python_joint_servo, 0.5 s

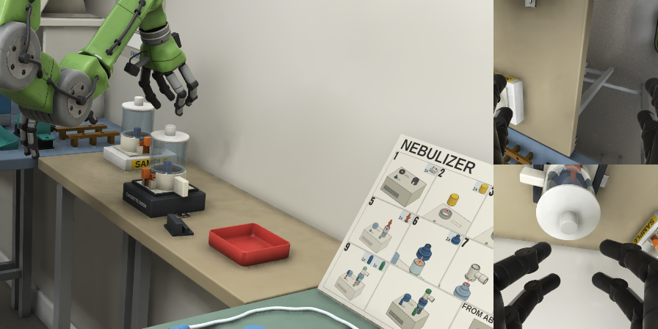R joints -21 -23 71 81 128 130 55, 507 -50 222, 42 9 -90, -13 99 3, 45, tips 18 -30 146, 18 31 147, -18 24 147, -18 -24 146. L joints -10 -22 1 147 136 126 142, 363 145 122, 42 -8 -91, -91 5 -42, 126, tips 18 74 147, 18 -74 147, -18 -74 147, -18 74 147. Torso joints 800. Base. Camera -558 -1338 579, 68 68 -28, 72 -69 9
right.servo_j([-0.374, -0.404, 1.243, 1.411, 2.242, 2.271, 0.968])
right.gripper.move(0.045)
right.move_thumb(0.018, -0.030, 0.146)
right.move_index(0.018, 0.031, 0.147)
right.move_middle(-0.018, 0.024, 0.147)
right.move_ring(-0.018, -0.024, 0.146)
left.servo_j([-0.180, -0.378, 0.013, 2.563, 2.373, 2.192, 2.483])
left.gripper.move(0.126)
left.move_thumb(0.018, 0.074, 0.147)
left.move_index(0.018, -0.074, 0.147)
left.move_middle(-0.018, -0.074, 0.147)
left.move_ring(-0.018, 0.074, 0.147)
torso.move(0.800)
base.move(0.000, 0.000, 0.000)

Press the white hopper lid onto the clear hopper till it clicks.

right.servo_j([-0.358, -0.365, 1.425, 1.298, 2.163, 2.500, 0.827])
right.gripper.move(0.035)
right.move_thumb(0.018, -0.025, 0.147)
right.move_index(0.018, 0.025, 0.147)
right.move_middle(-0.018, 0.025, 0.147)
right.move_ring(-0.018, -0.025, 0.146)
